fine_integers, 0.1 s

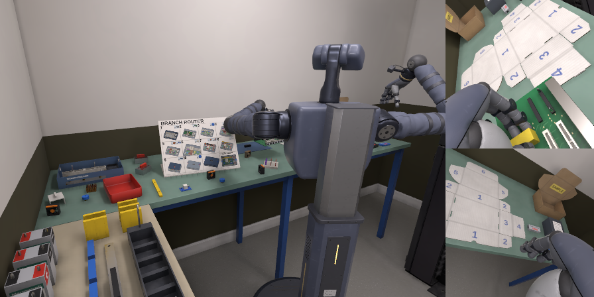R 390 -471 372, 0 0 -100, 100 0 0, 96, tips 15 -12 123, 21 106 124, 4 106 125, -13 107 122, -28 104 102. L 659 57 128, 0 0 -100, -46 89 0, 9, tips 15 -30 123, 23 -55 125, 5 -54 124, -10 -41 58, -22 -41 53. Base. Camera -899 430 547, 95 -4 -31, -3 -100 1
39006,-47067,37173,-22207,-22208,6,9600,1493,-1205,12306,2111,10565,12424,395,10633,12532,-1255,10669,12163,-2814,10436,10223,65928,5676,12817,-7398,30518,-19,936,1519,-3029,12346,2267,-5503,12495,507,-5428,12374,-1008,-4107,5778,-2188,-4081,5277,0,0,0

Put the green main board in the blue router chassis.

38971,-47074,37184,-22210,-22212,0,9600,1492,-1200,12307,2113,10562,12425,393,10631,12533,-1256,10666,12164,-2815,10434,10224,65888,5674,13108,-7407,30551,-6,0,2110,-7436,9898,1875,-3161,11277,491,-3397,11161,-1018,-4122,5749,-2161,-4106,5185,7,0,-1
